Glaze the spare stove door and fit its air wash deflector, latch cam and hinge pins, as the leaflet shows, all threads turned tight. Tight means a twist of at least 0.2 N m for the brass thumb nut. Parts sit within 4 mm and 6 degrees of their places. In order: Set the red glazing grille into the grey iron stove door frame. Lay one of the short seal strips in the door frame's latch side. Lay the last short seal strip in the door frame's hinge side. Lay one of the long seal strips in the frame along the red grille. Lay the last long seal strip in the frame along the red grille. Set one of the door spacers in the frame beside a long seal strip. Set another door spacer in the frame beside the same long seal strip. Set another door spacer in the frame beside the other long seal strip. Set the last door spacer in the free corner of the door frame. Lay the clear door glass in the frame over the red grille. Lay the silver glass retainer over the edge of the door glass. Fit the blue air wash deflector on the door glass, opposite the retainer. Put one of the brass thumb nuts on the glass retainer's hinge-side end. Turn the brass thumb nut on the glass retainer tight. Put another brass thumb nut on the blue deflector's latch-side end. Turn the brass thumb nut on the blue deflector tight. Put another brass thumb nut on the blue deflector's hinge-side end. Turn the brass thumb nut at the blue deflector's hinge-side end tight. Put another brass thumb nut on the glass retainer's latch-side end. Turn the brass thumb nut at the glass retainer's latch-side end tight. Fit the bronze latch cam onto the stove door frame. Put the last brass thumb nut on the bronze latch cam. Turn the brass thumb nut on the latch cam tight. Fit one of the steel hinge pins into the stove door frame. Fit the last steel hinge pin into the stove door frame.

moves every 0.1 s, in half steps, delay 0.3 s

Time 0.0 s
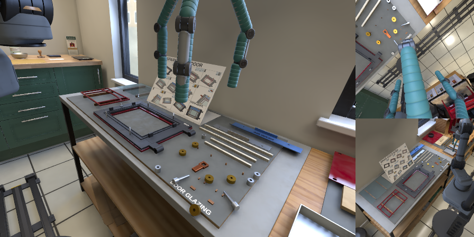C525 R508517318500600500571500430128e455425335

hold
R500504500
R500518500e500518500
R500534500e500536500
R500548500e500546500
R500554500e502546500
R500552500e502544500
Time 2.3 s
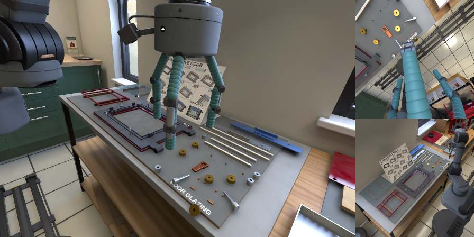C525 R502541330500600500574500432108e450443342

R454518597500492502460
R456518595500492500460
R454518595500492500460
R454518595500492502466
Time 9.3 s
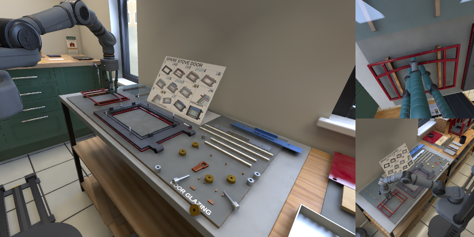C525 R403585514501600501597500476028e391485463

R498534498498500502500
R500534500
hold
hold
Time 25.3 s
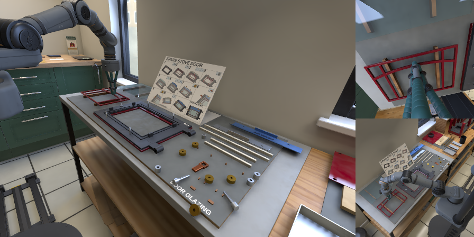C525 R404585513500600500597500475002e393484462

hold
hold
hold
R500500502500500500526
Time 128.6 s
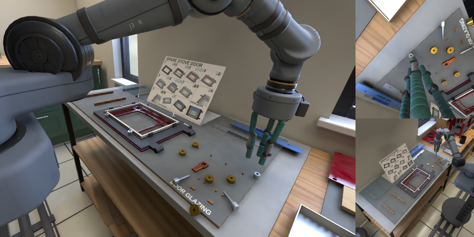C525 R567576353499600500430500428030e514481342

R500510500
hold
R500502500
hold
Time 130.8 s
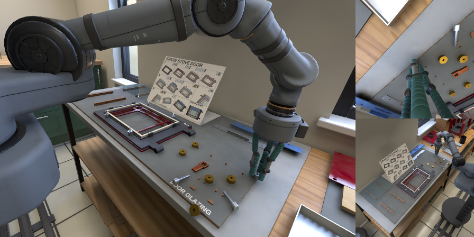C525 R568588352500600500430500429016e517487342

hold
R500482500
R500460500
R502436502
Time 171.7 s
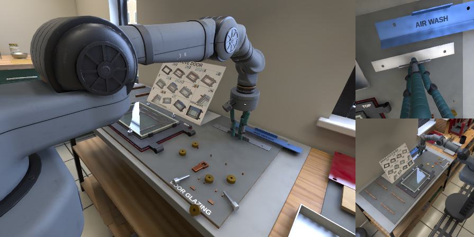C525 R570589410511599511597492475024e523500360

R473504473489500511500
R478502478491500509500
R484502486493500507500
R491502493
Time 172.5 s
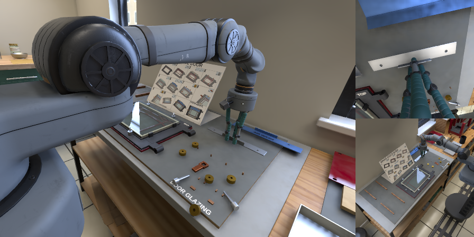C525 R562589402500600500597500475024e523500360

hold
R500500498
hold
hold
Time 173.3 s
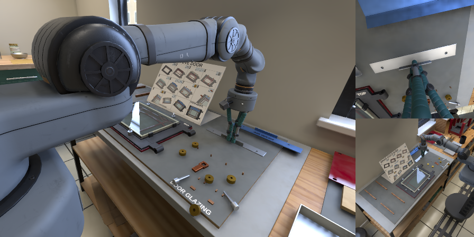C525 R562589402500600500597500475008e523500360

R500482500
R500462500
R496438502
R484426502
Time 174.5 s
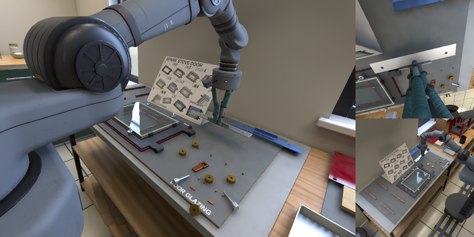C525 R540572405500600500597500475008e505473362

R393498511
R397498511
R397498511
R397498511
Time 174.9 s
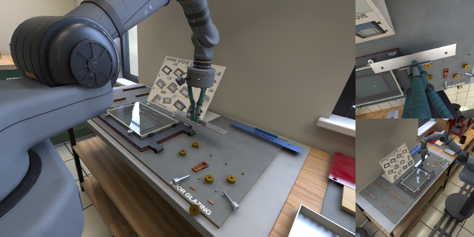C525 R517572407500600500597500475008e491465365

R395498511
R397498511
R395498511
R395498511
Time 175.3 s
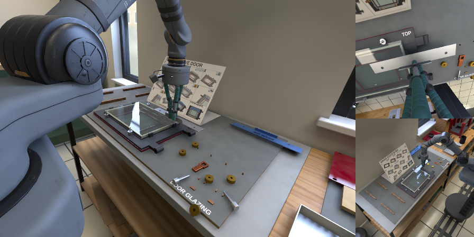C525 R495572409500600500597500475008e476461367

R395498511
R397498511
R397498511
R399498510
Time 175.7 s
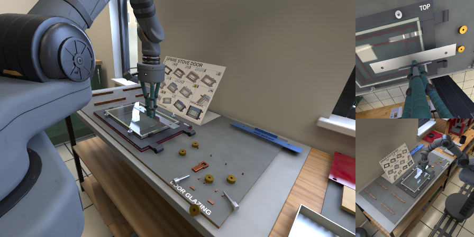C525 R472572411500600500597500475008e462459368

R414500509
R434502507
R460506504
R478508502
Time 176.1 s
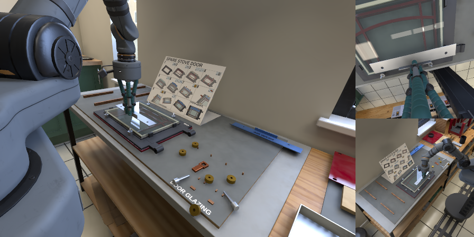C525 R450572413500600500597500475008e448460370

R490508501
R496506500
R498504500
R500500500
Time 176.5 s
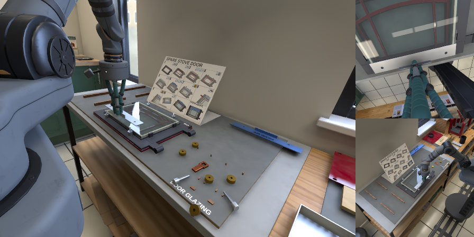C525 R443574414500600500597500475008e444461371

hold
hold
hold
hold
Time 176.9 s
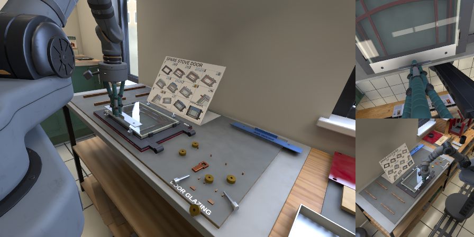C525 R442575414500600500597500475008e444461371

hold
R500500498
R497500494
R493502493
R493500491
R493502491502500498500e485496493
R493502491e485496493
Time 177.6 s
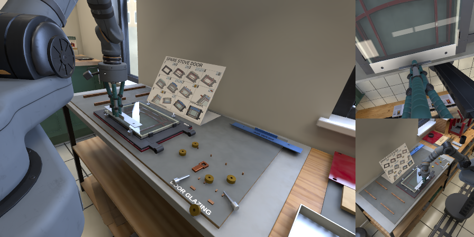C525 R442575413500600500597500475008e444461371

R493502491e489496495
R493500493
R495502494
R495506494
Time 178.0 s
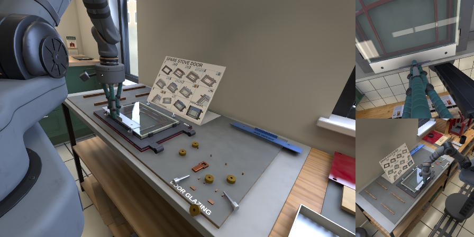C525 R440576411501600501597499475008e441460370

R498508496
R500508498
R500510500
R500510500
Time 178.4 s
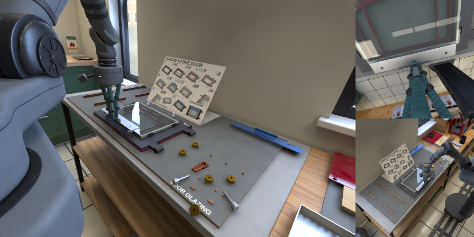C525 R439577410501600501597499475008e441460370

R500508500
R500508500502500500500
R500510500
R500510498
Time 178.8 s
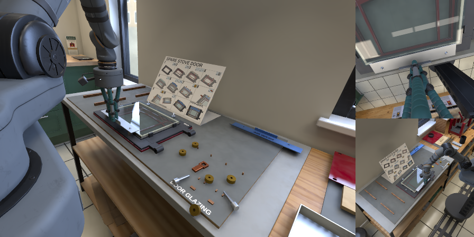C525 R439579410501600501597499475008e441462371

R500506500
R500498500
hold
hold
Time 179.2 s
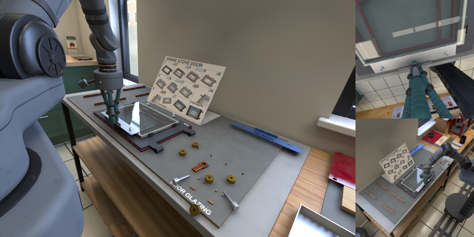C525 R439581410501600502597499475008e441463372

hold
hold
hold
R500500500500500500517
hold
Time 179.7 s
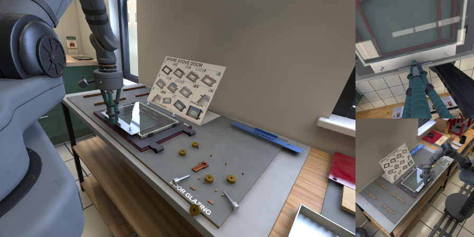C525 R439581410501600501597500475008e441462372

hold
hold
hold
hold
hold
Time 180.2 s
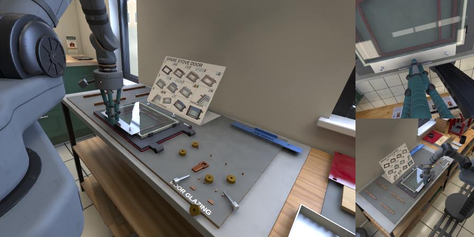C525 R439581410501600501597500475024e441463372

hold
R502482500
R510464497
R537454490
R569458483
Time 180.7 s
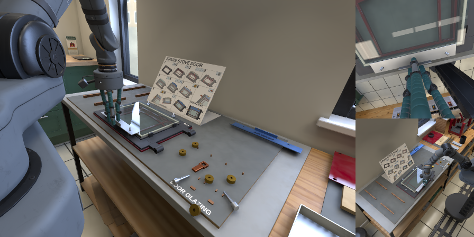C525 R439580410501600501597500475025e441462371

R594474478
R602490477
R606498475498502500500
R606500473
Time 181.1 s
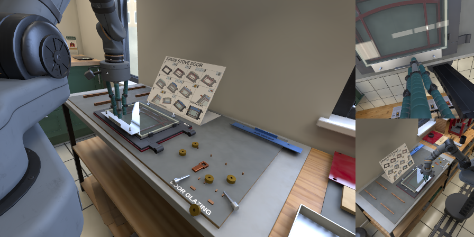C525 R452572407501600502597500475025e449456365

R608500475
R606500475
R606502475
R608500475
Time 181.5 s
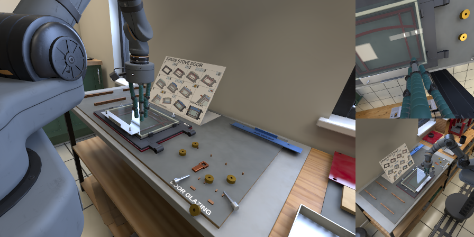C525 R475571402500600501597500475025e465455363

R608500475
R606500473498500500500
R606500473
R606500475
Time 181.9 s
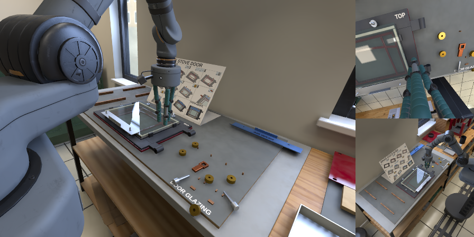C525 R498571397500600501597500475025e480456359

R606500475500502498500
R606500477
R607502483
R610502491
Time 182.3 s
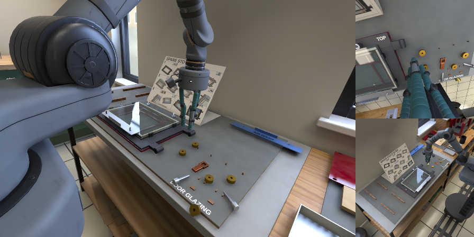C525 R521571392500600500597500474025e495459356

R611502501505500493500
R610502513511500489500
R607502523516500482500
R606504533518500480500
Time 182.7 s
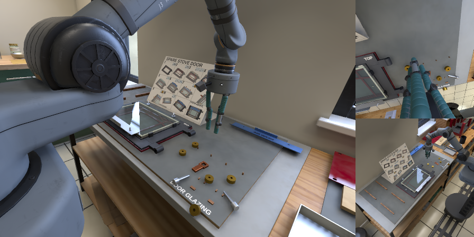C525 R544572390501600501597499474025e510466353

R605504541518500480500
R603504548518500480500
R602506550520500480500
R596508552520500480500
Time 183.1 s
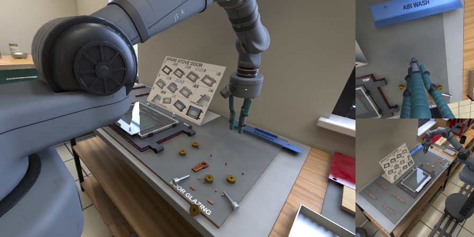C525 R567572396513598512596491473025e519474351

R586508553524500477500
R578510554527500473500
R574510557529500471500
R570512557527500471500
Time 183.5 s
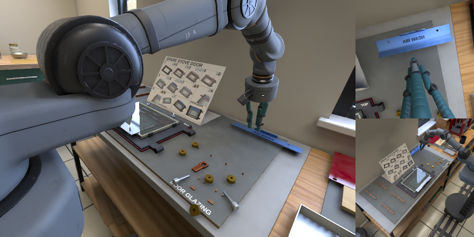C525 R587574407526593525594482471025e527486352

R564512552525500473500
R555512547524500475500
R540506536518500482500
R525504526513500487500
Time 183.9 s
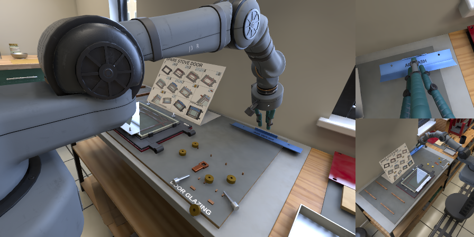C525 R602577418542580542589470467025e530495352

R514502517509500491500
R507502511
hold
hold
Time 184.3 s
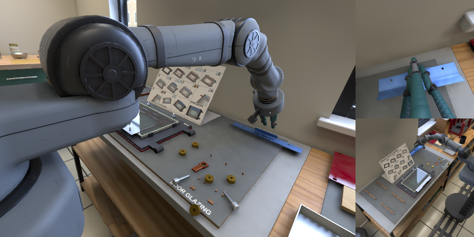C525 R609578423550571549586465464025e531501352

hold
hold
hold
R502510504
R503522506
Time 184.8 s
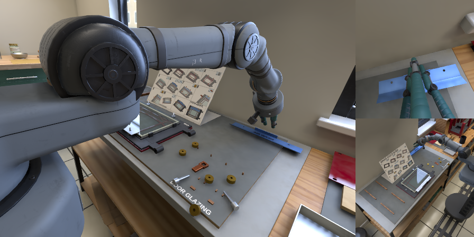C525 R609579424550571549586464463025e531502352

R503528506502500500500
R503526506
R502522502
R498518500498500500500
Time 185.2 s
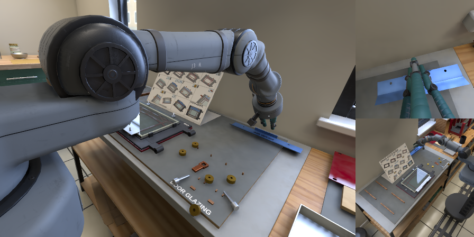C525 R609582425550571550586465463025e532507353

R491510491494500505500
R480506482489500511500
R469504469484500518500
R460506460478500524500
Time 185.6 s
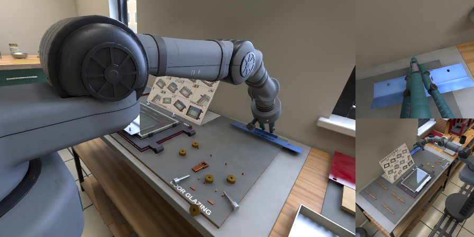C525 R609586425549572549586465464025e532510353

R457506454476500525500
R455506454478500520500
R453508455480500520500
R449508453480500522500
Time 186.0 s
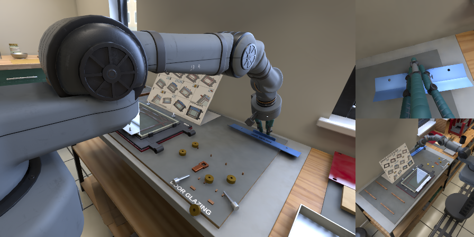C525 R602586417538585538591474468024e532506353

R451508453480500522500
R453506455482500520497
R453506455482500518496
R453506455484500516500
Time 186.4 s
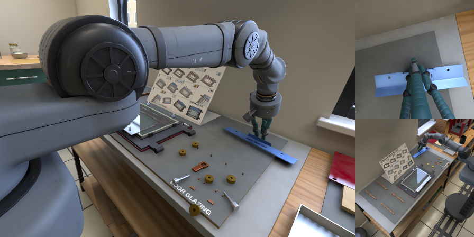C525 R592587408525594525594483472024e531501352

R455504456484500516503
R457504458484500518500
R466504467486500516500
R476500478489500511500
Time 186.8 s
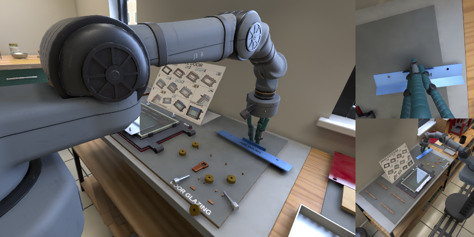C525 R582588398513598513596491473021e531497352

R487486491
R496472498
R491468491496500502500
R482474484495500507503
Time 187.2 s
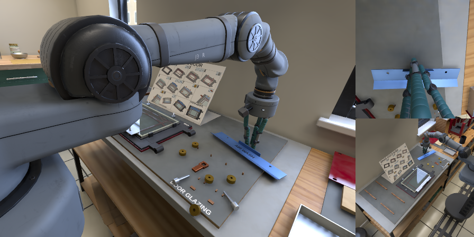C525 R577588393505600505596496474023e531497352

R484484484495500507500
R486494485494500505500
R491498491496500502500
R493498495498500502500
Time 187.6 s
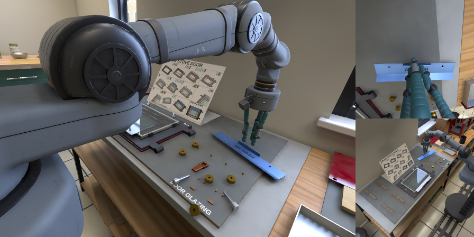C525 R575582391502600502597499474027e531493351

R496500496
hold
hold
hold
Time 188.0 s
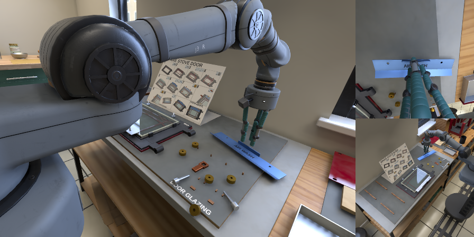C525 R573582389501600501597500474027e531492351

hold
R502506498500514500500
R504514496500528500500
R504520496500532502500
R504522498500530502500
R504526498500518500500
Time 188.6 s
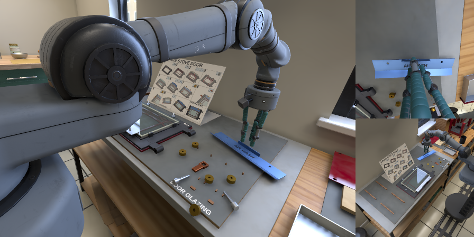C525 R573583389501600500594500467027e531493351

R502528498
R500520500
R500508500500500500500
hold
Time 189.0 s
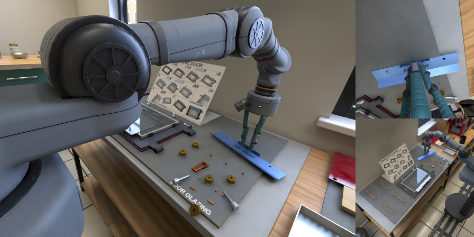C525 R574588388500600500587500452027e532497351

R502500500500500500473
hold
hold
hold
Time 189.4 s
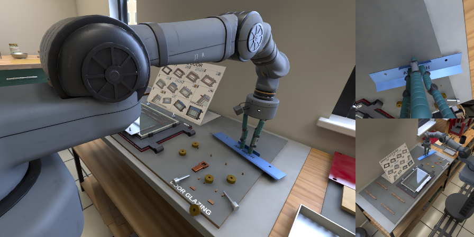C525 R574589388500600500587500452027e532498351

hold
hold
hold
hold
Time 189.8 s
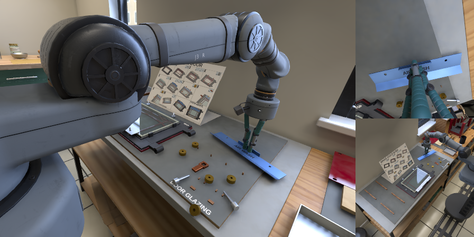C525 R574589388500600500587500451009e532498351

hold
hold
R500484502
R498466502500496500500
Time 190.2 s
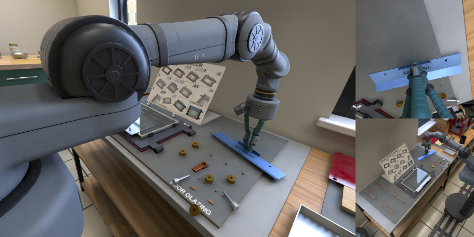C525 R574590388500600500587500452008e532498351

R492442501500492500500
R482426502498492500500
R461428512498490500500
R438446520498488502500
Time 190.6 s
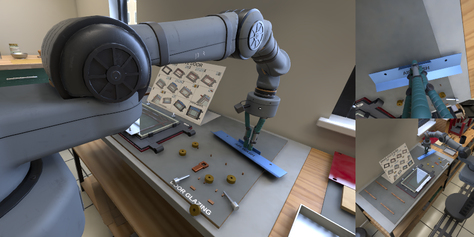C525 R574585388500600500588500453008e531493351

R418470527498488502500e442440520
R409486530498488500500
R403494530498488500500
R405496530498488502500
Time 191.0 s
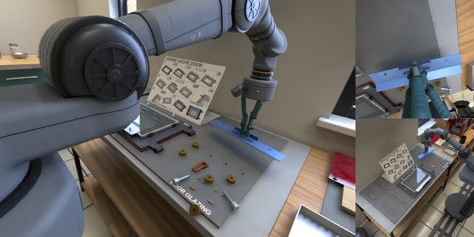C525 R565572391500600500592500460008e522479353

R412496525500488502500
R420498524500488502500
R440496518498490502500
R459496512498494502500
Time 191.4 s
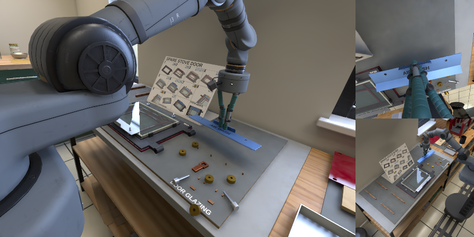C525 R545572397501600500595499469008e509470358

R483498506500496502500
R494498501
hold
hold
